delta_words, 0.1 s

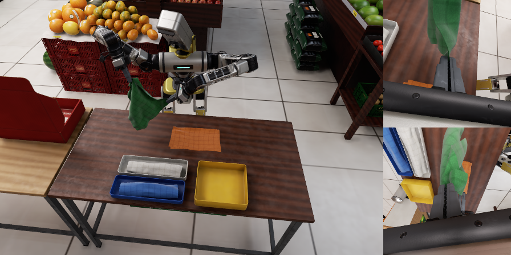R -308 757 1059, 31 93 -20, -8 24 97, 2. L -123 903 1069, -77 63 6, 8 0 100, 2. Base. Camera 1159, 0 72 69, 100 0 0

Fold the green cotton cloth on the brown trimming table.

R left 3 down 9 tipaway 3 cw 2 tipleft 1 open 1 L right 12 up 14 near 6 tipright 7 close 1 B500500500
